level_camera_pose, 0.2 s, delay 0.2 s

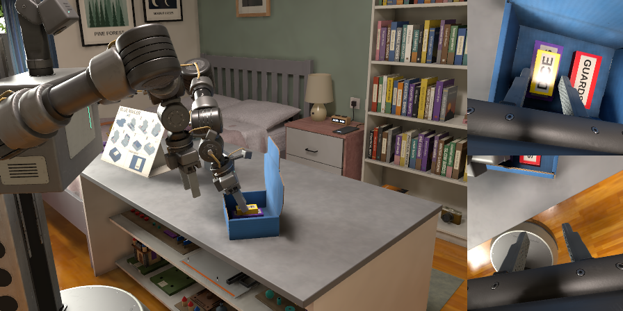R -127 432 1047, 14 99 9, 46 1 -89, 50. L 10 548 1191, 42 91 5, 11 0 -99, 44. Base. Camera 1209, -1 31 95, 100 3 0
R468608512514599509546501411050 L502637548542591505511500401044 B500500500

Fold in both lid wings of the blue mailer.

R488603511513599510578496437050 L502615554537593498486503401044
